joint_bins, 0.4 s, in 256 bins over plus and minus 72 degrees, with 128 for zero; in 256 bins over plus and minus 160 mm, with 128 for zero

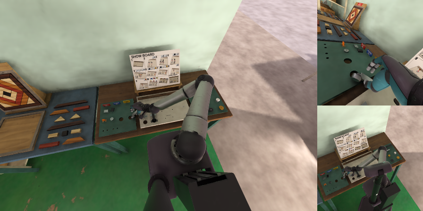R joints 33 92 50 114 -13 -27 -60, 447 255 930, 4 39 -92, 73 61 29, 29, tips 15 25 124, 24 69 126, 6 69 125, -10 40 66, -21 39 60. Torso joints 883. Base. Head -12 60. Camera 8 140 1752, 49 -10 -87, -20 -98 0

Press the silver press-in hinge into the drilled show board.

127 128 128 128 128 128 128 78 128 128 128 128 128 128 128 128 128 128 128 128 128 128 128 128 128 128 128 128 128
